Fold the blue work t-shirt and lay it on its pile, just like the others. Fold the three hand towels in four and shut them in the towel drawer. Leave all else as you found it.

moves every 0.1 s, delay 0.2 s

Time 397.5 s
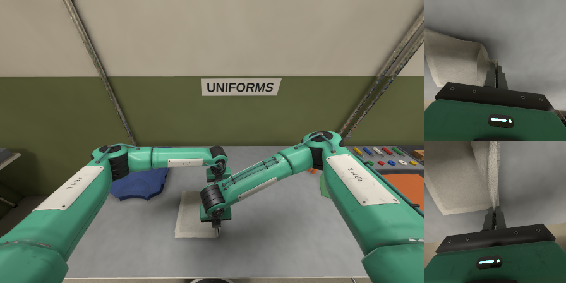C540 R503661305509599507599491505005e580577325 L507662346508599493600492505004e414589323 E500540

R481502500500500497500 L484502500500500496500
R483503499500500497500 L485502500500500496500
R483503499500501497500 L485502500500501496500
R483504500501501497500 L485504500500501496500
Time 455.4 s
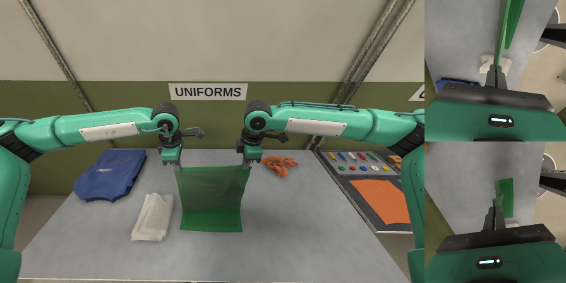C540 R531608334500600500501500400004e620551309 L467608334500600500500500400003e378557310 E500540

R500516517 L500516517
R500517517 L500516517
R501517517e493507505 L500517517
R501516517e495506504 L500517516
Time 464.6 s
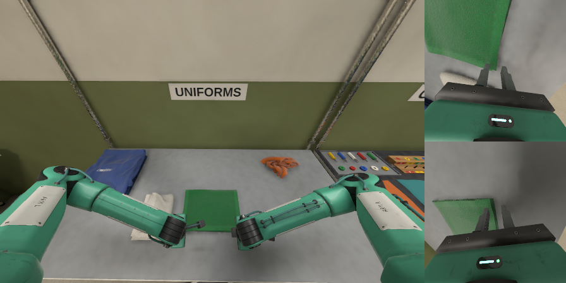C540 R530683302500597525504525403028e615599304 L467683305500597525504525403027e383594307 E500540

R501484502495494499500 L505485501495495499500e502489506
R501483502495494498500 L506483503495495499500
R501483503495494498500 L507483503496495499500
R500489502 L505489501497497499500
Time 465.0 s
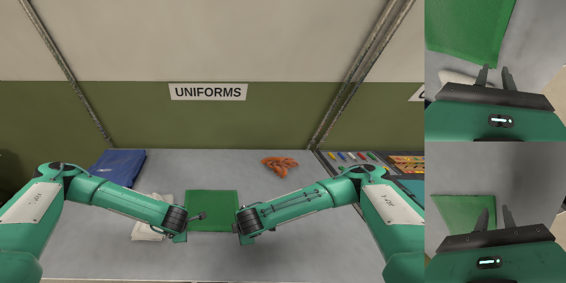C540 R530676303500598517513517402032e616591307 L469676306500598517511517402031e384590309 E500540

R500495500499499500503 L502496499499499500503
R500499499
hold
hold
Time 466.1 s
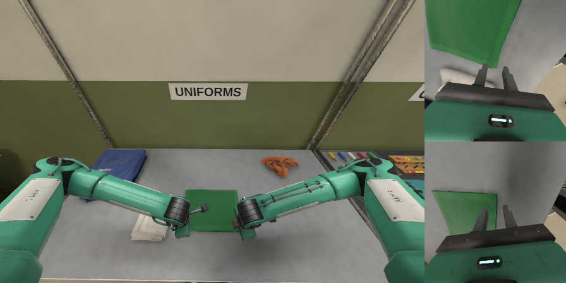C540 R530673304500599514518513403035e616588308 L471673307500599514515514402034e384589310 E500540

R500499501500493500500 L508496510499493500500
R500499502499486499500 L516492521498485500500
R501499503499483499500 L521492525497482500500
R502499503499483500500 L522493524497483500500
R501498503499484500500 L521494523498483500500
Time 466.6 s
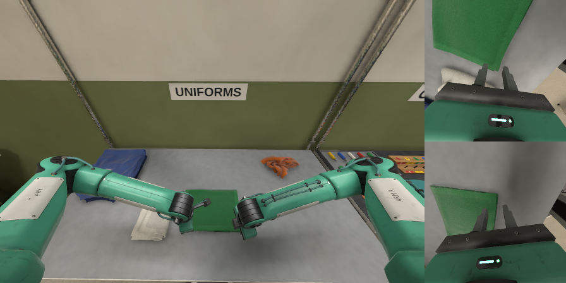C540 R530673304499599513531512406035e616586309 L475671313498599512528512405034e389589313 E500540

R501498502499484500500 L521495523498483500500
R500499502499483499500e498487504 L522497522498483500500e525502511
R501499502499483499500 L523497522498482500500
R500499502499484500500 L524497522498482499500
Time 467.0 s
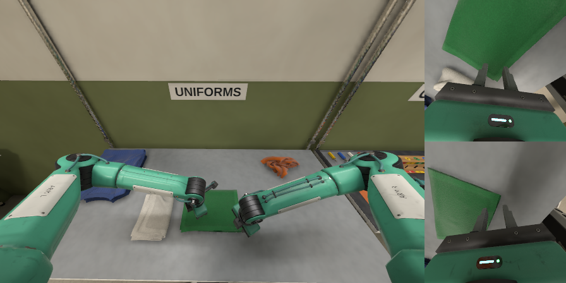C540 R531673306497599511553511416035e617581310 L485669323495600507552508415034e399591317 E500540

R500499502499484500500 L524499521498483499500
R501499502499483499500 L524499520498483500500
R501499503500483500500 L525499520499483501500
R500501502501483501500 L526501520500483502500
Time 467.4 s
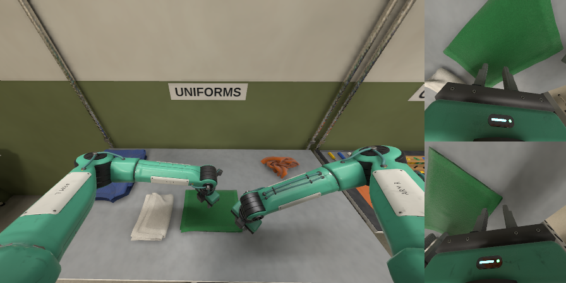C540 R531673307495600508573509432035e616577311 L495668332495600501572505431034e410593320 E500540

R501502502501483501503 L526503518501483502503
R500502502501483501500e497491503 L527504518501483502500
R500503502501483500500 L527506518501483502500
R500504502501482500500e501501499 L528507518501482502500
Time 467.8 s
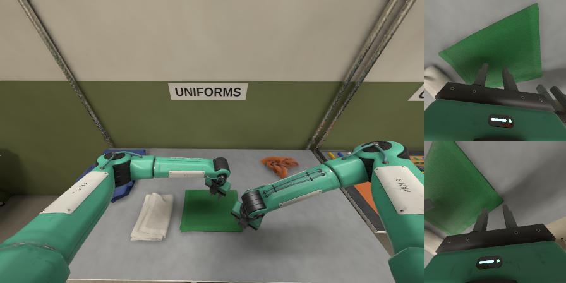C540 R531673308492599507587511453038e616574311 L506669341492600499588506452038e424596322 E500540

R500505502501482501500e506507495 L528508517501482503500
R501506501502483501500e504504497 L530510516501483503500
R500506501502483501500 L531512516501483502500
R499506502501483501500e503503498 L530512516502483502500
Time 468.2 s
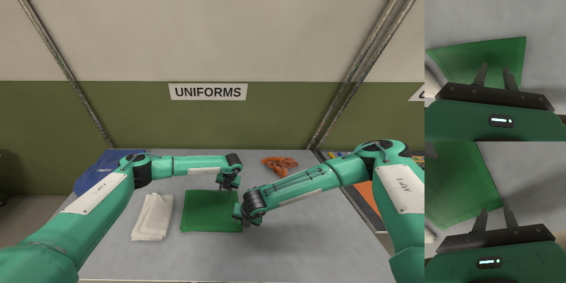C540 R532676310489599506597512478038e617574310 L519673349488599496597511477037e442599321 E500540

R499506502501484501500e505509495 L528512515502484502500
R500504500501490500500e505507496 L517507509501490501500
Re501502499 L505501502
L498499500
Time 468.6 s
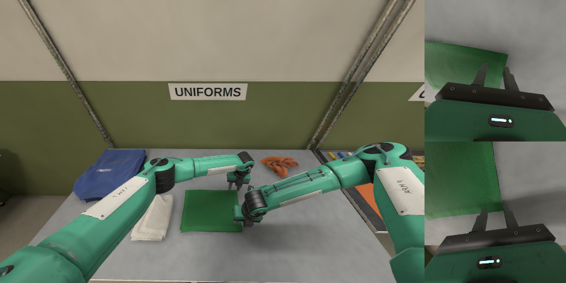C540 R532679311486599505599514502038e618576309 L532679355486599494599514501037e459601318 E500540

R498499499500500500500 L498499499
hold
hold
hold
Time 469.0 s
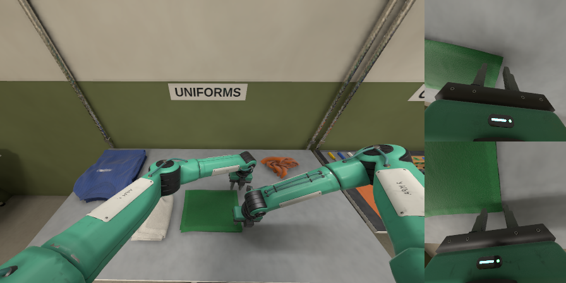C540 R532679311486599505599514503038e618577309 L532679356486599494599514502037e459601318 E500540

hold
R498498499 L498498498
L497498498
R498499498
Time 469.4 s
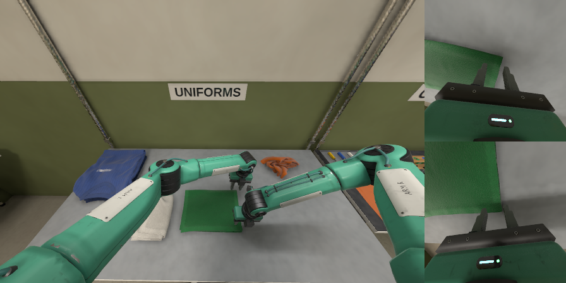C540 R532679311486599505599514503038e618577309 L532679356486599494599514502037e459601318 E500540

hold
R499499499
hold
R500502499 L499502500
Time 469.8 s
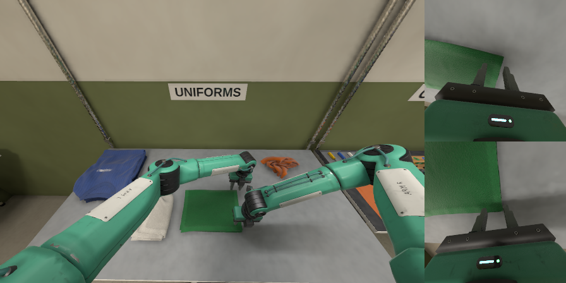C540 R531679310486599505599514503038e618577309 L532679356486599494599514502037e458601318 E500540

R500509499500501500500 L500508501501500500500
R500513498499501500500 L500512501501501500500
R500514498 L500513501501501500500
R500514498499501500500 L500513502501501500500
R500513498 L500514502
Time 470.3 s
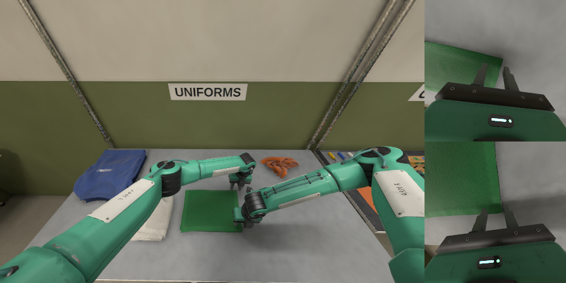C540 R532683310486599505599514502038e617580309 L532683357486599495599514501037e461603317 E500540

R500510499 L500510502501501500500
hold
hold
hold
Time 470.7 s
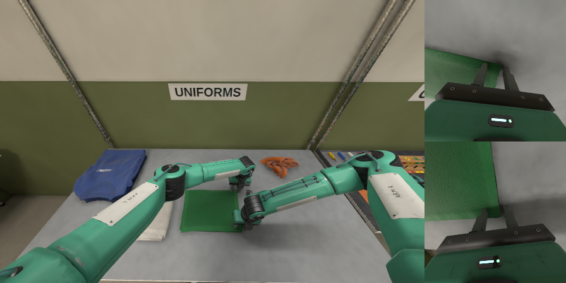C540 R532688310486599504599514501038e616583309 L532688358486599496599514500037e464604315 E500540

R499500499 L498500498
R499501499 L498501498
R499501499 L499502499
R499501499 L499502499
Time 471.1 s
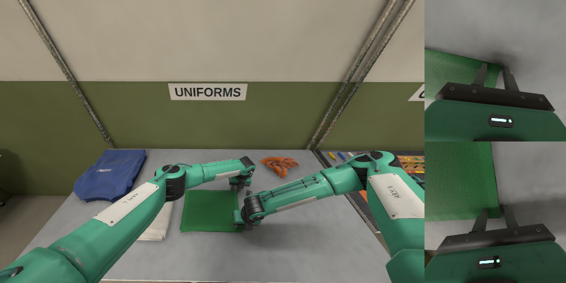C540 R532689310486599504599514501038e616583309 L532688358486599497599514500037e463605315 E500540

R499502499 L499503498
L498503499
R499501499
hold
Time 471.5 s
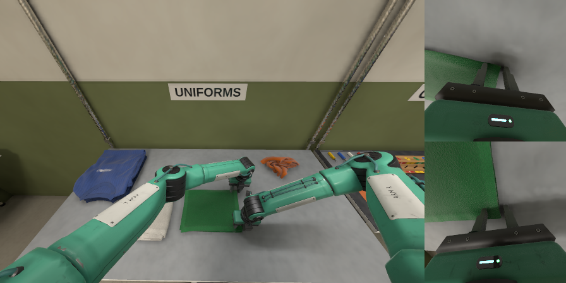C540 R532689310486599504599514501037e616584309 L532689358486599497599514500037e464605315 E500540

R499501500
hold
R498501500500500500495 L498502499500500500495
R497501500 L497502499
R497501499500500500495 L495502499500500501491
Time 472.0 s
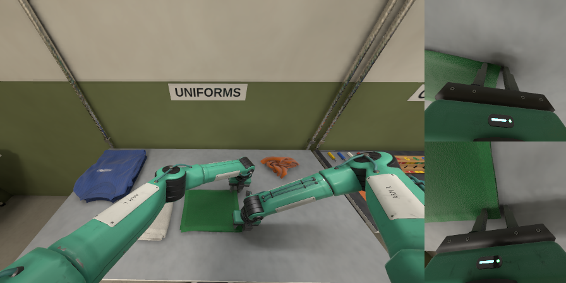C540 R532689311486599504599514501036e616584310 L532689358486599497599514500037e463605315 E500540

R496501499 L495502498
R497501499500500499494 L495501498500499501494
R496501499 L494502498
R496501499500500500494 L495502499500500500496
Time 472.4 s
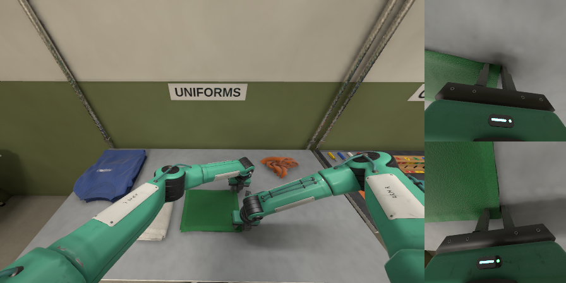C540 R530689310485599504599515501024e615584310 L531689358486599497599514500024e462605315 E500540

R496501499 L495501499
R496501499500500500494 L495501499500500500495
R496501499 L495502499
R496502499500500499494 L495502499500500500495
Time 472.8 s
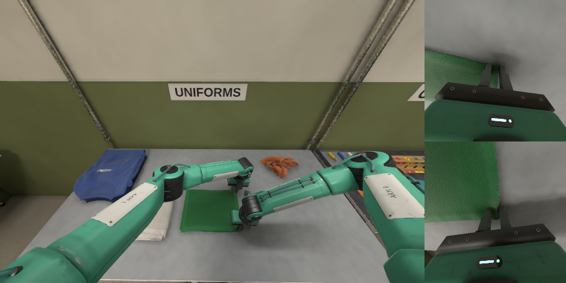C540 R529689311485599504599515501015e614584310 L530689358486599497599514500015e461605316 E500540

R496501499 L495502499
R497501498500500500494 L496502499500500500495
R497501498500500500494 L496502499500500500495
R498501499500500500494
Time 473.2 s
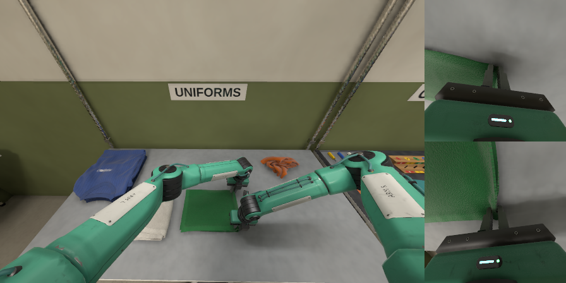C540 R529689311486599504599514501011e613584311 L529689358485599497599515500009e460605316 E500540

R498501499500500500494
R498501498500500500495
hold
hold
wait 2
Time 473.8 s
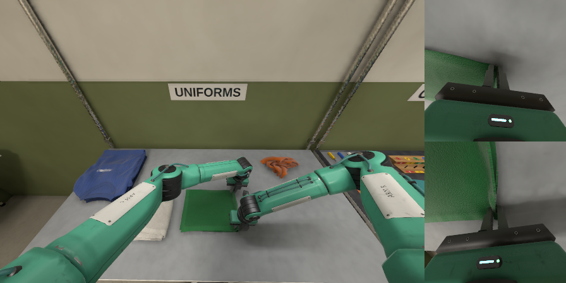C540 R528689310486599504599514501011e613584311 L529689358486599497599514500008e460605316 E500540

hold
R496492499499500497500 L495492499500500497500
R493482499499500494500 L492482499500500494500
R490477499500500493500 L490477499500500492500
R489477498500500493500 L489476499500500492500
R489478498499501495500 L488477498499500494500
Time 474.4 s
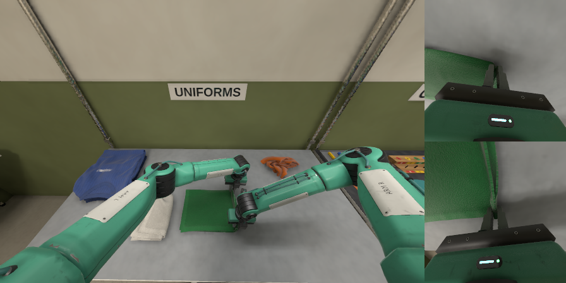C540 R526683310493600503600507501010e609581314 L527683357493600497600507501008e450603318 E500540

R488479499499501496500 L487479499499500496500
R485480500500500497500 L485480499500500497500
R482481499500500497500 L483481500500500497500
R479482499500500497500 L480483499500500497500
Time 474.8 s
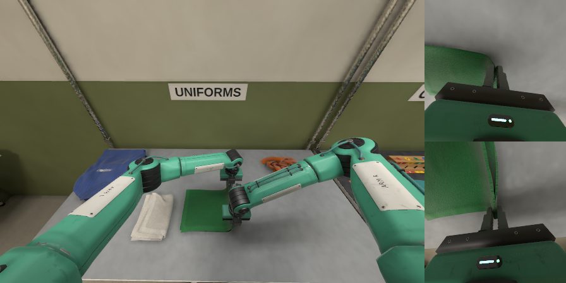C540 R521674310499600503600501500010e603576318 L521674357500600496600500500008e438600321 E500540

R479485499500500497500 L479485499500500497500
R479488499500500496500 L479487499500500496500
R478489500500500496500 L479490500500500496500
R476491500500500496500 L477492500500500495500
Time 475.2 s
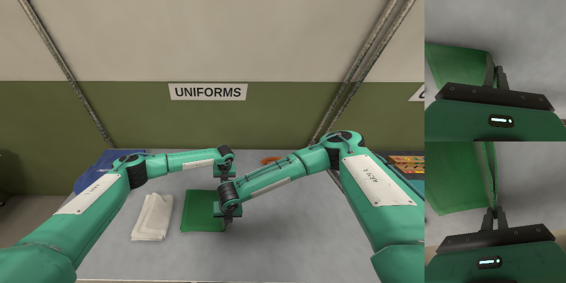C540 R513668310504600503600496500010e593574322 L513668357505600497600495500008e427598321 E500540

R476492499500500495500 L476493499500500495500
R476494499500500495500 L476494499500500495500
R477496499500500496500e469497506 L477496499500500495500
R479501499500500496500e469502504 L479501499499500496500
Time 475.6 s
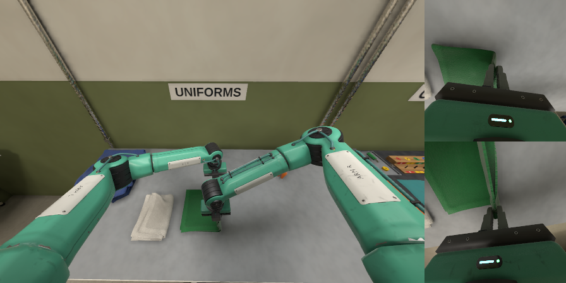C540 R503665311511599503599489500010e580573326 L503665358512599497599488500008e414598319 E500540

R480505499501500495500e470505503 L480505499499500496500
R481510499501500495500 L482510499500499495500
R481514499500500496500 L482514499500500495500
R482517499500500496500 L482517499500500495500
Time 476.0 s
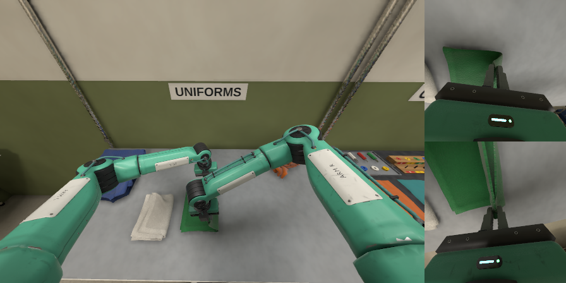C540 R494667311519598503598481500010e566574327 L495667358518598496598482501008e404599315 E500540

R483518499500500496500 L482518499500500495500
R483517499500500496500 L482517499500500495500
R483515499500500495500 L483515499500500495500
R482514499501500495500 L482514499501499496500
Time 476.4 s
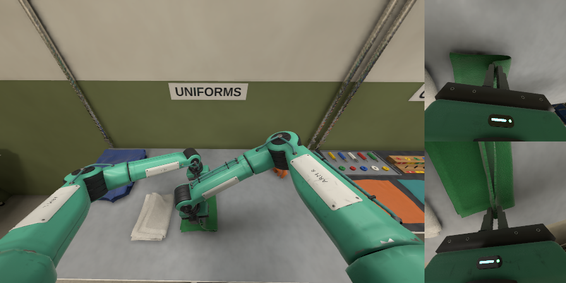C540 R487674311525597502597475500010e554580326 L487675358526597496597474501008e396603310 E500540

R482513499501500496500 L482514499501499496500
R482513500500500496500 L483513499500500495500
R484512500500500496500 L484512499500500495500
R490507499 L490507499
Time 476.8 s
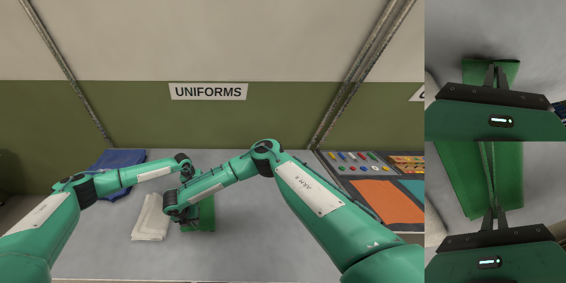C540 R479681311532595503595468500010e542586323 L479681358532595496595468501008e390606305 E500540

hold
R502500499 L502499499
hold
hold
